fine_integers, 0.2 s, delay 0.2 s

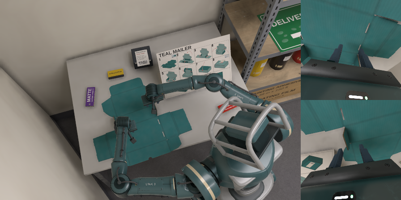R 556 91 894, 17 -5 -98, 32 95 1, 51. L 513 298 868, 14 -4 -99, 33 94 1, 50. Base. Camera -62 430 2324, 40 -21 -89, -60 -80 -8
55585,9085,89412,4806,29286,-295,5056,51251,29785,86815,4987,29543,-264,4976,0,0,0

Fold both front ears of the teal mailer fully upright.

55593,9072,89326,4808,29279,-312,5056,47603,28725,84475,5039,29881,-380,4976,-5,-3,0
